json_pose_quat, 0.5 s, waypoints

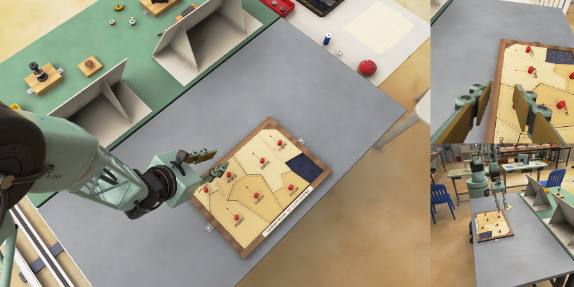R 613 -511 107, 46 -56 -69, -78 -62 -2, 42. Base. Camera 208 -509 1121, 42 -1 -91, -8 -100 -3
{"arm": {"position": [0.613, -0.511, 0.107], "rotation": [0.164, 0.826, -0.403, 0.358], "gripper": 0.042}, "base": [0.000, 0.000, 0.000]}

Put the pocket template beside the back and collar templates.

{"arm": {"position": [0.598, -0.368, 0.097], "rotation": [0.260, 0.675, -0.632, 0.279]}}
